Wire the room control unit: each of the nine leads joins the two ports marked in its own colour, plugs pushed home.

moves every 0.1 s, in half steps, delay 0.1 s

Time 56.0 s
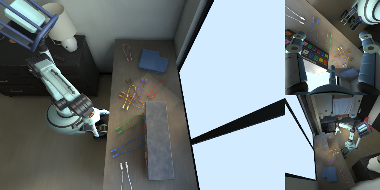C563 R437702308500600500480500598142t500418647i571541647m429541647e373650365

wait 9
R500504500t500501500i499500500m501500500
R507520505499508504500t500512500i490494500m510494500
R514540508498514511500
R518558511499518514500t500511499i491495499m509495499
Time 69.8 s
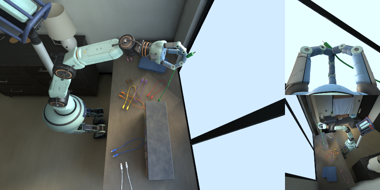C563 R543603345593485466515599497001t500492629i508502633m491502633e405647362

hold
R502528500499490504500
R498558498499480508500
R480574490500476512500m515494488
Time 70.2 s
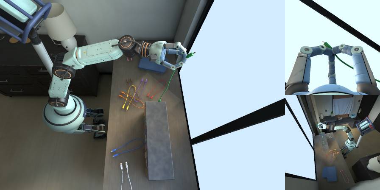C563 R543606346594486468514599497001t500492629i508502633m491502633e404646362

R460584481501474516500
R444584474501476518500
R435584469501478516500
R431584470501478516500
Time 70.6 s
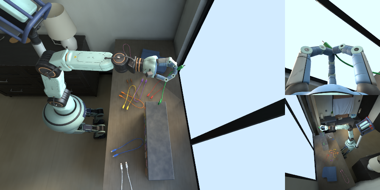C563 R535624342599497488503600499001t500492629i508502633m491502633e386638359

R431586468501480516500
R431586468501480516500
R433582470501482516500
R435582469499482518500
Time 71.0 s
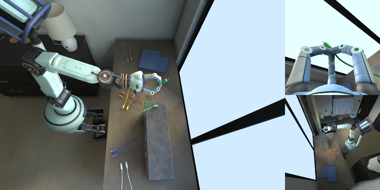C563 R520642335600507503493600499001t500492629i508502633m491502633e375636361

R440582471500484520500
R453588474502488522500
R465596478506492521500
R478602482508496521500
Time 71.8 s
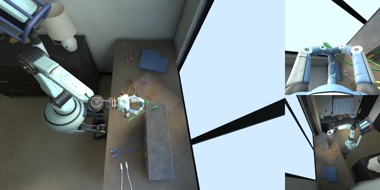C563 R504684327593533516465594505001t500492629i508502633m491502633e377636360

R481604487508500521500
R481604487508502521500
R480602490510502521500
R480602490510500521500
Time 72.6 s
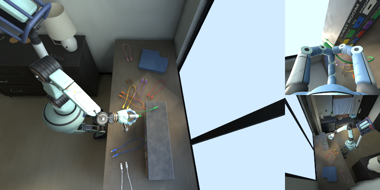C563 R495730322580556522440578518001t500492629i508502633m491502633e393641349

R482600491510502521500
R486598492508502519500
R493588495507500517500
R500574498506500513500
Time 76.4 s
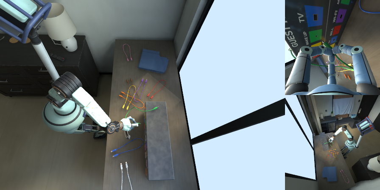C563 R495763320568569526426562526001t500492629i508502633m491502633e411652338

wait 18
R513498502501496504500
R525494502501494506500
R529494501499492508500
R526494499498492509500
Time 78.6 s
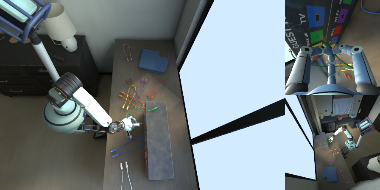C563 R498762320565570528424561525001t500492629i508502633m491502633e412653338

R520496500
R514498501
R510500500
R510500498
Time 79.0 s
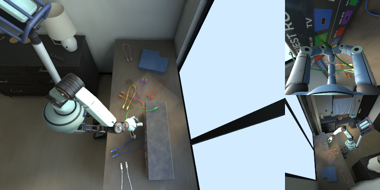C563 R502762321562573530421558521001t500492629i508502633m491502633e414655337

R510500498
R508500501
R506500501
R506500501
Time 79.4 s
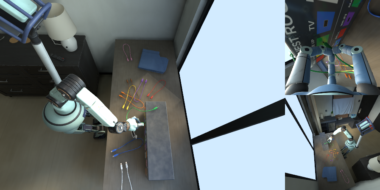C563 R504762321562573530421558521001t500492629i508502633m491502633e415655337

hold
hold
hold
hold
hold
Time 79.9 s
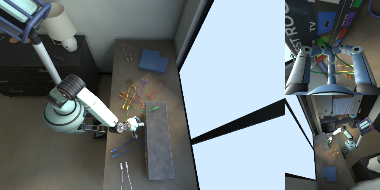C563 R505762321562573529421558521001t500492629i508502633m491502633e415656337

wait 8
R504500499t500510494i479490481m521491481
R508500499t500514490i474488474m526488474
R510500500i474487473m526488473
R512500500t500514489i473487472
R512500500t500513490m527487473
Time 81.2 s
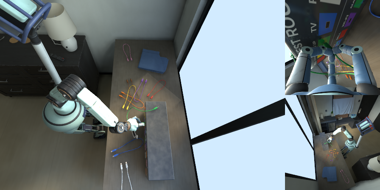C563 R506762321562573530421558522000t500494629i509503634m491503634e416656337

R514500499i473486472
R514500499m527487472
R514500499t500513490
R514502499m527486472
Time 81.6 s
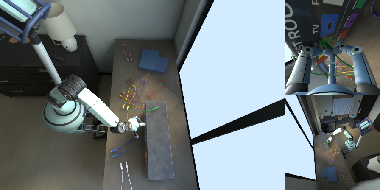C563 R507761321562573530421558521000t500495629i508504634m491504634e416657337

hold
R508502501
R502502500
R498502500
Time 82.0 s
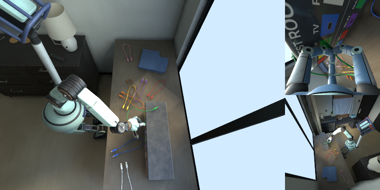C563 R507761321562573530421558522000t500495629i508504634m491503634e416656337

R498502500i472485471
Rt500513489m528486471
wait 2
R496500499t500512490i475487474m525488474
R494500499t500502496i487494486m513495486
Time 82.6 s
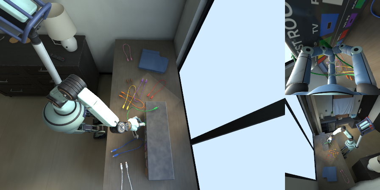C563 R506761321562573529421558521000t500494630i508503635m491502634e416656337

R494500499t500491502i502504496m498504496
R494500499t500487503i508508498m492508498
R494500499i509509500m491509500
R494498499m490508501
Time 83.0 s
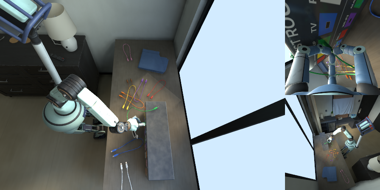C563 R505762321562573529421558521012t500484632i511507631m488506631e416656337

R492496499i504502501m496503501
R487494498i501500500m499500500
R481492495m501499500
R476486492
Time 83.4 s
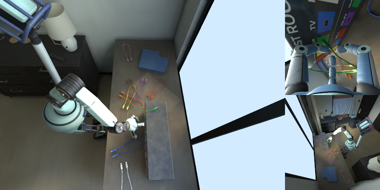C563 R503760320562573529422558522024t500480633i517510633m482510632e414654337

R469472487m501499500
R464454480
R477432476498494500500
R502418479494488499500
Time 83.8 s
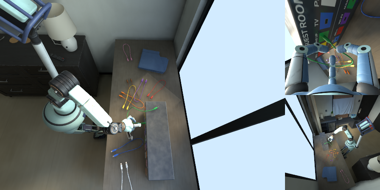C563 R496751316562573530421559520024t500480633i517510633m483510632e406649339

R533422500486480499500
R551432523481474497500
R558446540479470498500
R560456550477470498500
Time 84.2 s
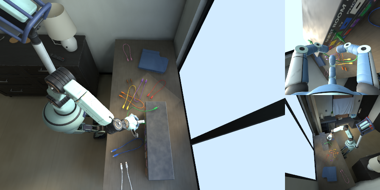C563 R505736320557576531421561498023t500480633i517510633m483510632e405648342

R560468560477470498500
R559474564479470498500
R554480563481474497500
R548488560481476497500
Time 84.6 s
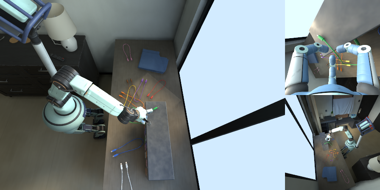C563 R517730332552580530424559474023t500480633i517510633m483510632e409650345

R540504550485482497500
R529520533491488498500
R518528519
R510526508
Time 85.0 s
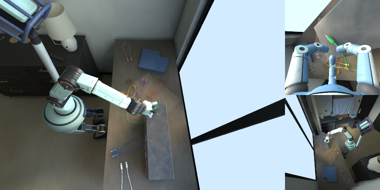C563 R524732341549582529429557459023t500480633i517510633m483510632e414653348

R502514502500500498500
R500506500
hold
hold
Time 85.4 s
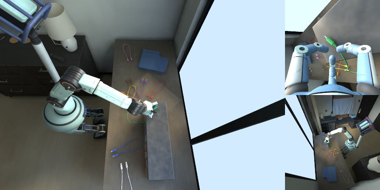C563 R525735342550582528429557459023t500480633i517510633m483510632e416654348

R514514501
R527528503
R527530505
R517524505
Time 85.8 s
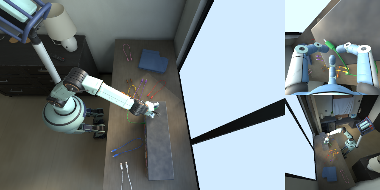C563 R529738342550582528429557459023t500480633i517510633m483510632e419656347

R507516505
R502510502
hold
R502510502
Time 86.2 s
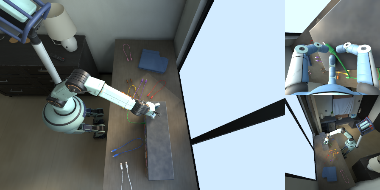C563 R530740342550582528429557459023t500480633i517509632m483509632e421658347

Rt500505500i496499501m504499501
hold
Rt500505500
Rt500504500i495499500m505498500
Rt500499500i495499500m506498500
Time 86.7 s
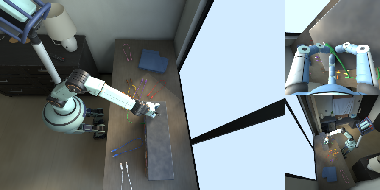C563 R530740342550582528429557459017t500485633i516507633m485507633e421658347

Rt500499500i495499500
Ri495498499m505498499
Ri494499499
Ri494499499m501501499
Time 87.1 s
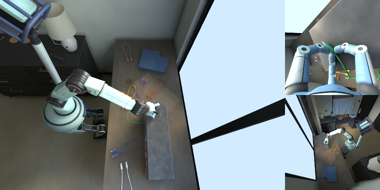C563 R530741342550582528429557459012t500485632i513505633m489505633e421658347

Ri495499500
Rt500502499i496499497m505498497
Rt500503498i495499496
R500504502m506498497
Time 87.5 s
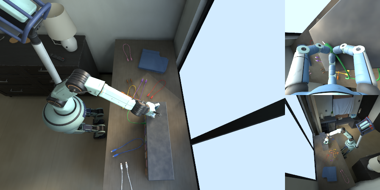C563 R530741342550582528429557459009t500484632i510504633m490505632e421658347

R500498502
R502490502m505498497
R502484500t500502500i494498497m506498496
R500480500m507497496
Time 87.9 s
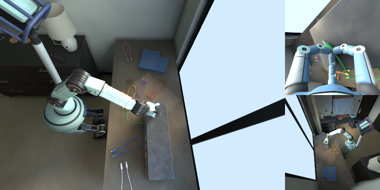C563 R530740343550582528429557459007t500487630i510504632m491504632e421658347

R498480500t500503499i493497495m507497495
R500480500t500503499i492497495m508496495
R500484498t500503499i491496494m509496494
R500488498t500503499i490496493m510496493
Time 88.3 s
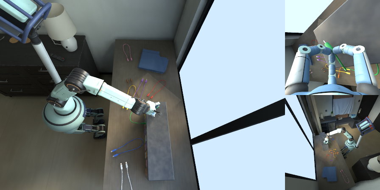C563 R530735343550582528429557459004t500490629i510503632m491503632e420657348

R500494500t500503500i489496493m511496493
Rt500502500m511497493
Rt500501501i491498495m509497495
Rt500501500i490497494m510497494
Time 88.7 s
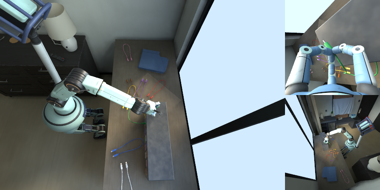C563 R530734343550582528429557459002t500491629i509503632m491502633e420657348

hold
Rt500502500
hold
hold
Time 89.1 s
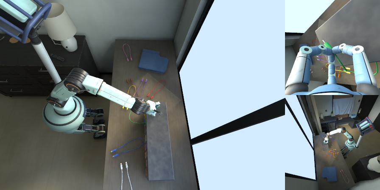C563 R530734343550582528429557459002t500491630i509502633m491502633e420657348

hold
hold
R483496475504506497500t500502499i489496493m511496492
R466492449505512493500t500503499m512496492
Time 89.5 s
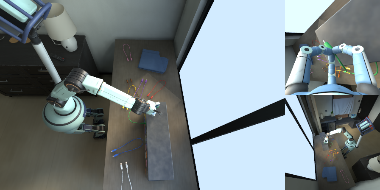C563 R530734343550582528429557459002t500492630i509503633m491502633e420657348

R453492433506514489500i489496492
R446498427506516489500i488496492
R437502422504518491500
R431504425505520493500t500503498m513495491
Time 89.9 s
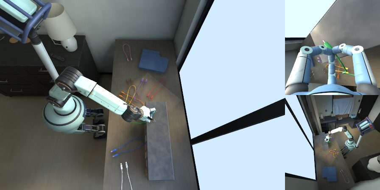C563 R521733329558577526430564469002t500492630i509503634m491502634e412651345

R430506428503520493500t500504498i487495491
R428510430501520496500t500505497i486495490m514494489
R430522432500522498500i486494489m515494489
R441538432498522500500t500506497i485494489m516494488
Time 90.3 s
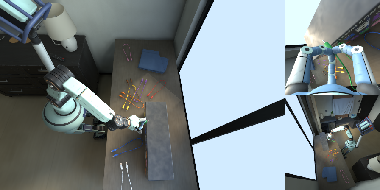C563 R506734313566573519430568481001t500492630i509502634m491502634e403646343

R459556434496522503500t500506496i484494488m516493487
R478572439496522503500
R493588450496518503500m517493487
R504596465498514502500
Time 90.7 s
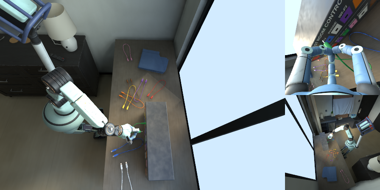C563 R497746299568573507427568492001t500492630i509502634m491502634e403647339

R505598481498508502500
R503598493t500506496
R502592500
R504582499
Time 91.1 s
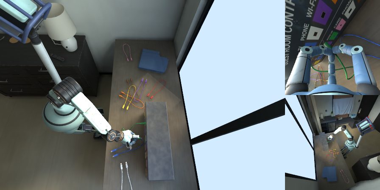C563 R497770293567575502425567496001t500492630i509502634m492502634e416658330

R504570499
R504558499
R504542501
R504530501
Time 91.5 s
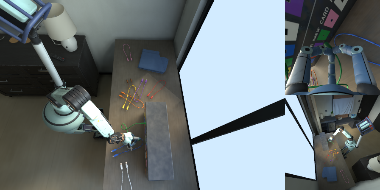C563 R498783293567575502425567496001t500492630i509502634m492502634e421665326

R504514499
R502504500
R500500500
hold
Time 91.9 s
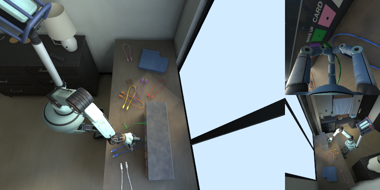C563 R499787293567575502425567496001t500492630i509502634m492502634e423668325

hold
hold
hold
hold
